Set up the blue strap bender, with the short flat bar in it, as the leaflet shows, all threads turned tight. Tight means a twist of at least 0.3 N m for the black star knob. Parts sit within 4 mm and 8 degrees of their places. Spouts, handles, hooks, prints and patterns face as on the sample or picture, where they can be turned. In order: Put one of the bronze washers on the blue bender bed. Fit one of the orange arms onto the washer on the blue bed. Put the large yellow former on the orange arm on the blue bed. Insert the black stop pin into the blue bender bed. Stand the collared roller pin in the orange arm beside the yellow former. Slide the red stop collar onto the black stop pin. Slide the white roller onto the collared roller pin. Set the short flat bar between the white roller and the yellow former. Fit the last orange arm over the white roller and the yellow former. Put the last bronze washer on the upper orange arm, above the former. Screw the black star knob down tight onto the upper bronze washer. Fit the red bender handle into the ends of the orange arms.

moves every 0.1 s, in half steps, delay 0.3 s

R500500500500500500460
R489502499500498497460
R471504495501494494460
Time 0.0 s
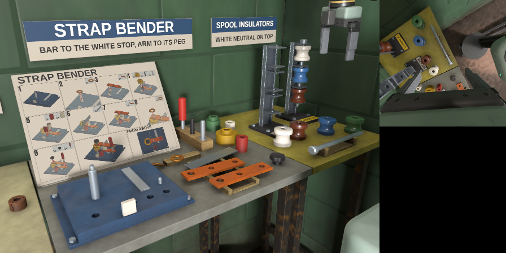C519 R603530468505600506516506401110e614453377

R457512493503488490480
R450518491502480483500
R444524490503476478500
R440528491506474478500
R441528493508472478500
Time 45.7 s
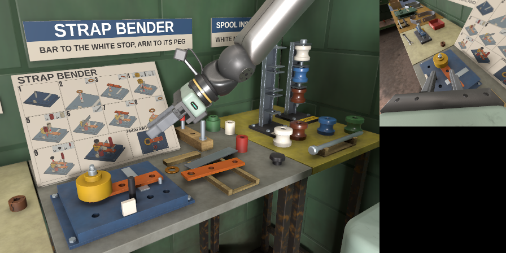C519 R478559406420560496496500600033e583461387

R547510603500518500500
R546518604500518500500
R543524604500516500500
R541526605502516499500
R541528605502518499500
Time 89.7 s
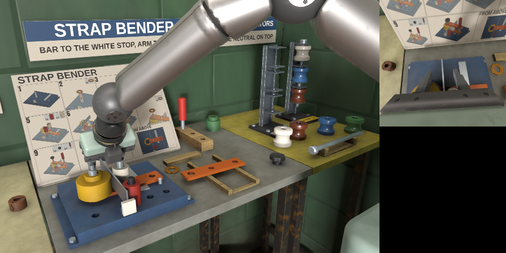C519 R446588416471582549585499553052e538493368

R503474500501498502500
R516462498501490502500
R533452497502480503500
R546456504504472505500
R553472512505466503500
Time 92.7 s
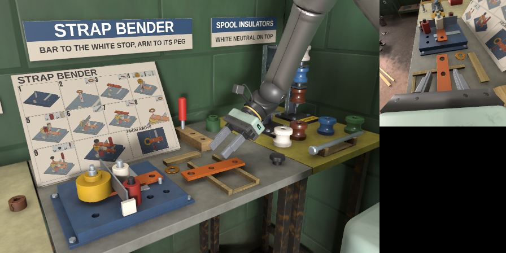C519 R516589437430562464455500589052e578476414

hold
hold
hold
R489510496
R479522489
R477536490
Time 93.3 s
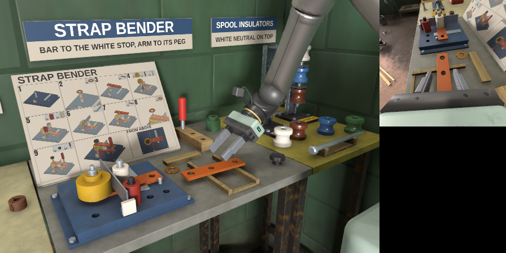C519 R516590437430561463454500589052e577477415

R484544492
R492538496
R498526497
hold
R500504500
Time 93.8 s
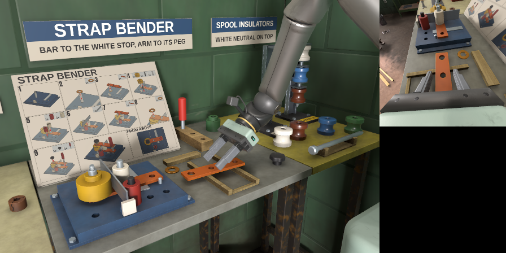C519 R512597435430561463454500589052e573482418

hold
hold
R500500500502500499481
hold
hold
hold
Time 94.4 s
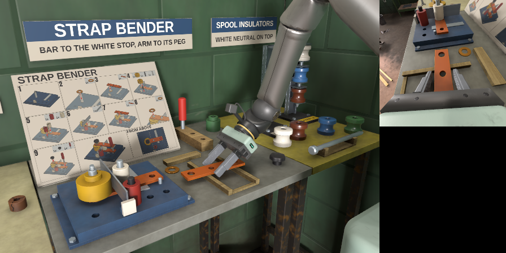C519 R511601435430561464454500589052e572484420

R501498502
R501488502500500500490
R497474500
R484460492
R466448483500498500500
R447444471500496500500
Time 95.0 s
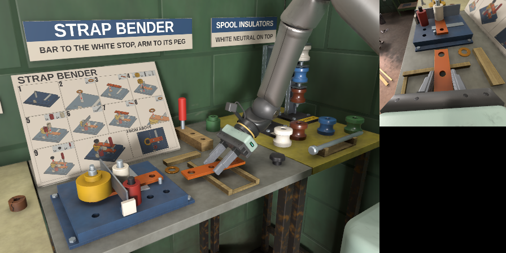C519 R512599435430562464454500589041e572483419

R428444463498496501500
R418446460e483484455
R417450458501496502500
R417454456501496502500
R416458457500496500500
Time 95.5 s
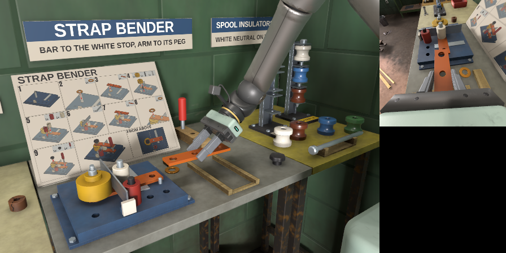C519 R498586428431562462452501588041e572476410

R413460457
R411462455498496501500
R413470457
R417482458501498502500
R434500465501498502500
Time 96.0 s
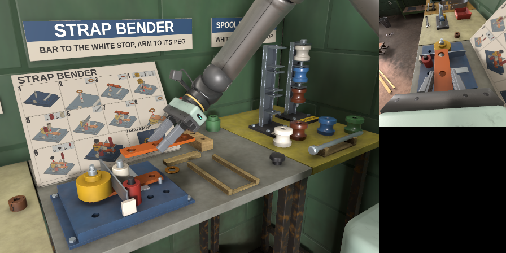C519 R474574416433562460449500586041e567475400

R457518478
R481522492
R496514498
R503506500
R501502502500498500500
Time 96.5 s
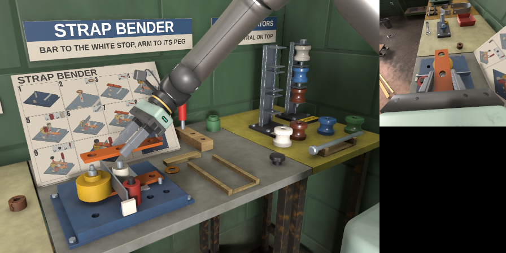C519 R457574407433562458447500585041e558479397

hold
hold
hold
R502504499
R502510499
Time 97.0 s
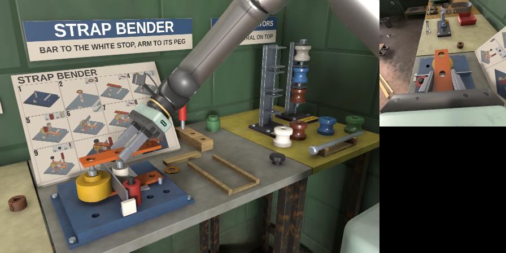C519 R457575407434562458446500584041e557481398

R503516500
R503522500
R500524500
R499524498
hold
R503504500
